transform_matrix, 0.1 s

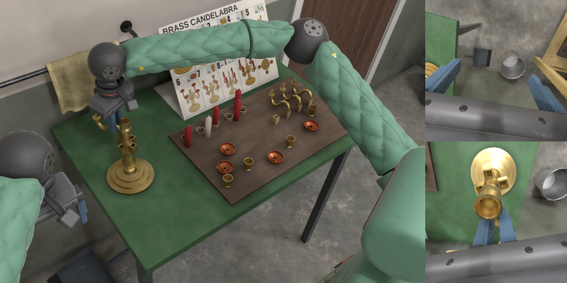R 774 194 193, 2 0 -100, -32 95 0, 11. L 499 470 301, 0 0 -100, 0 100 0, 110. Base. Camera 21 532 1019, 50 -46 -74, -62 -78 7
right matrix: -0.948 -0.317 0.017 0.774 -0.317 0.949 0.002 0.194 -0.016 -0.004 -1.000 0.193; gripper: 0.011
left matrix: -1.000 0.000 -0.002 0.499 0.000 1.000 -0.001 0.470 0.002 -0.001 -1.000 0.301; gripper: 0.110
base: 0.000 0.000 0.000

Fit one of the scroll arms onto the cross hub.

right matrix: -0.948 -0.317 0.020 0.774 -0.317 0.948 0.000 0.193 -0.019 -0.006 -1.000 0.187; gripper: 0.000
left matrix: -1.000 0.000 -0.001 0.499 0.000 1.000 -0.002 0.470 0.001 -0.002 -1.000 0.301
